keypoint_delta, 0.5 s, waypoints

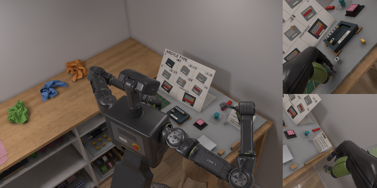R 380 1121 964, 0 100 0, 38 0 93, 6, tips 15 32 125, 15 62 126, 6 44 74, -10 40 66, -21 39 59. L -44 1394 1331, 0 100 -1, -93 0 -38, 1, tips 15 -34 124, 16 -57 126, 7 -44 67, -10 -41 59, -21 -40 53. Base. Camera 1438, -7 67 73, 99 11 0

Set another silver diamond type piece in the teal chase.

R500500500502500504498500495t500500500i500500500m500500500r500500500l500500500 L570456487504501499493501501t501492498i501508497m500499497r500499499l500499499 B500500500
